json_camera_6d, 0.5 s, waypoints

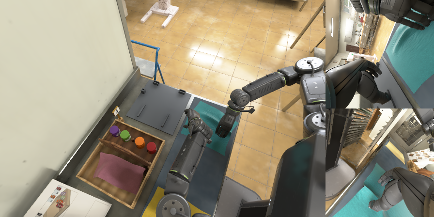R 327 119 886, 3 53 85, -50 74 -45, 48, tips 13 9 105, 17 70 105, 4 70 106, -11 71 103, -24 74 92. L 122 61 834, -41 26 87, -42 79 -44, 50, tips 13 -8 104, 18 -70 105, 3 -71 105, -11 -71 102, -23 -73 92. Base. Camera 857, -3 -52 -85
{"right": {"position": [0.327, 0.119, 0.886], "rotation": [0.866, 0.412, -0.283, -0.499, 0.743, -0.446], "gripper": 0.048, "thumb": [0.013, 0.009, 0.105], "index": [0.017, 0.070, 0.105], "middle": [0.004, 0.070, 0.106], "ring": [-0.011, 0.071, 0.103], "little": [-0.024, 0.074, 0.092]}, "left": {"position": [0.122, 0.061, 0.834], "rotation": [0.807, 0.551, 0.212, -0.425, 0.791, -0.440], "gripper": 0.050, "thumb": [0.013, -0.008, 0.104], "index": [0.018, -0.070, 0.105], "middle": [0.003, -0.071, 0.105], "ring": [-0.011, -0.071, 0.102], "little": [-0.023, -0.073, 0.092]}, "base": [0.000, 0.000, 0.000]}

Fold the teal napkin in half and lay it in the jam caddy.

{"right": {"position": [0.326, 0.124, 0.893], "rotation": [0.866, 0.412, -0.282, -0.499, 0.743, -0.446], "gripper": 0.048, "thumb": [0.012, 0.010, 0.105], "index": [0.017, 0.066, 0.106], "middle": [0.003, 0.065, 0.106], "ring": [-0.011, 0.068, 0.103], "little": [-0.023, 0.071, 0.092]}, "left": {"position": [0.122, 0.061, 0.835], "rotation": [0.805, 0.551, 0.220, -0.424, 0.794, -0.436], "gripper": 0.049, "thumb": [0.013, -0.009, 0.104], "index": [0.018, -0.071, 0.105], "middle": [0.003, -0.069, 0.105], "ring": [-0.010, -0.071, 0.102], "little": [-0.023, -0.073, 0.092]}, "base": [0.000, 0.000, 0.000]}
